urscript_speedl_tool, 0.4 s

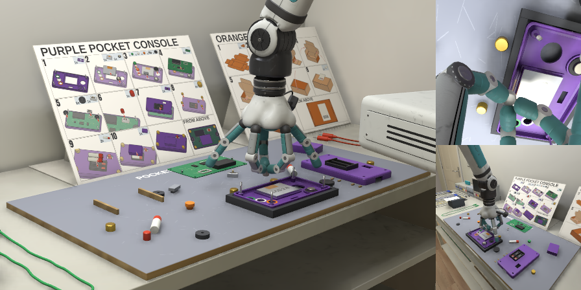R 99 371 1256, 0 100 0, 6 0 -100, 12, tips 0 -13 132, 103 -34 137, 8 11 132, -9 11 132, -104 -34 137. Base. Camera 424, 1 25 97, 100 -2 0

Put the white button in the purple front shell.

speedl(in_tool([-0.050, 0.161, 0.028, 0.00, 0.02, -1.30]), a=5)
rq_move(239)
set_thumb([0.000, 0.000, 0.000])
set_index([0.000, 0.000, 0.000])
set_middle([0.000, 0.000, 0.000])
set_ring([0.000, 0.000, 0.000])
set_little([0.000, 0.000, 0.000])
set_base([0.000, 0.000, 0.000])
